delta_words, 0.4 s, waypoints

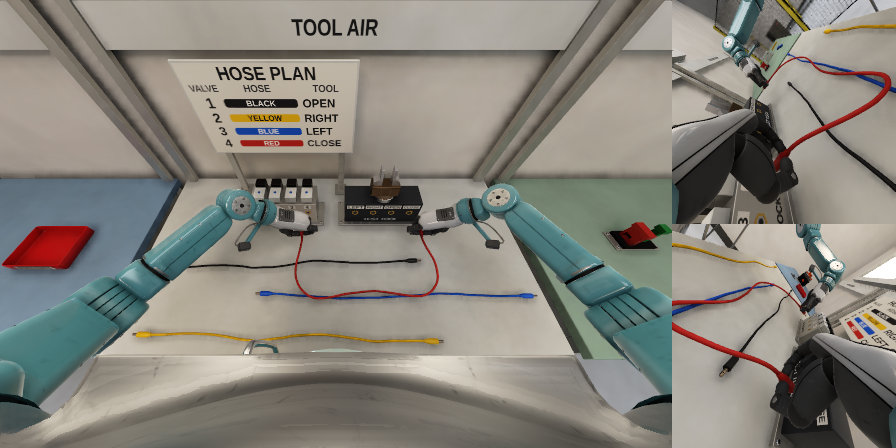R 247 566 355, -11 97 21, -99 -12 4, 1, tips 17 36 105, 20 58 107, 6 45 62. L -98 565 352, 10 97 21, -99 11 -7, 1, tips 17 -35 106, 18 -58 108, 6 -45 63. Base. Head 0 56. Camera 635, 0 82 57, 100 0 0

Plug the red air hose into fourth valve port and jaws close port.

R left 11 down 9 away 14 ccw 2 close 1t502514494i502485491m500500500 L right 11 down 11 away 16 cw 4 close 1t503484491i504516490m500500500 B500500500
